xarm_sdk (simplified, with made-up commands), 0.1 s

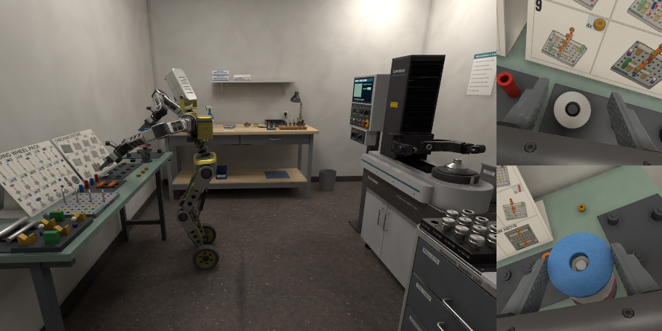R 383 -44 223, 73 -22 -65, -29 -96 0, 69. L 564 330 47, 77 -4 -64, -5 -100 0, 67. Base. Camera -49 2057 501, -16 -95 -27, -99 17 0
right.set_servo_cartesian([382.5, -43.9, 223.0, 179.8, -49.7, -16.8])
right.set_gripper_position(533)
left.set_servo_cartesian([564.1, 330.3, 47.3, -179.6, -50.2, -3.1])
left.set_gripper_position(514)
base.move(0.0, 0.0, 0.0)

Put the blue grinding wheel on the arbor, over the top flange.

right.set_servo_cartesian([382.5, -43.9, 221.0, 179.8, -49.7, -16.8])
right.set_gripper_position(456)
left.set_servo_cartesian([565.1, 330.1, 41.3, -179.6, -50.2, -3.1])
base.move(-0.1, 0.2, 0.0)
